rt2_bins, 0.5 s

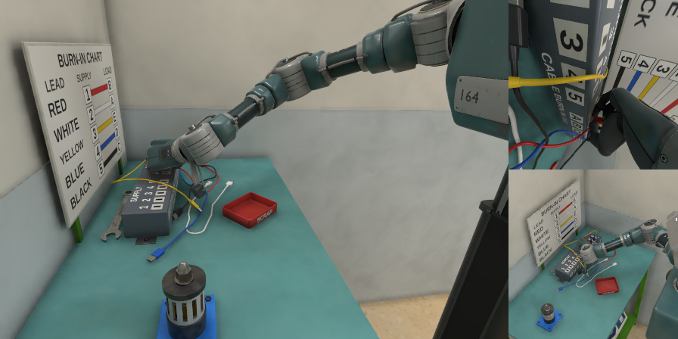R 614 -403 885, -3 -87 -49, 100 0 -6, 0, tips 15 36 105, 19 56 107, 7 45 63, -10 43 56, -22 42 51. Base. Camera 516 367 1194, -17 -91 -39, -98 17 4

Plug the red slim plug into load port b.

0 127 128 143 129 128 128 255 127 125 131 128 130 130 128 128 128 128 128 128 128 128 128 128 128 128
